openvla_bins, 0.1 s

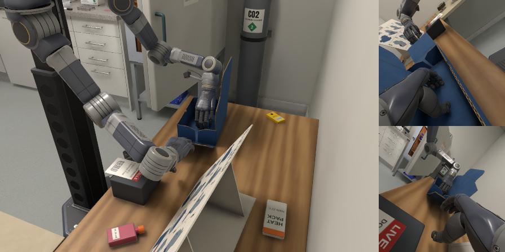R -39 110 996, 14 54 83, 28 -83 49, 61, tips 15 9 124, 21 85 125, 4 86 125, -12 86 121, -27 85 110. L 52 -17 1269, 2 83 56, 28 -54 80, 45, tips 15 -17 123, 20 -76 124, 4 -78 124, -13 -81 121, -28 -84 110. Base. Camera 1507, -1 -83 -56

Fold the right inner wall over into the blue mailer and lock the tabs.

132 114 134 127 128 128 146 128 128 128 128 128 128 128 130 128 128 128 128 128 128 128 128 128 128 128 128 128 135 128 128 128 128 128 128 128 128 128 128 128 128 128 128 128 128 128 128
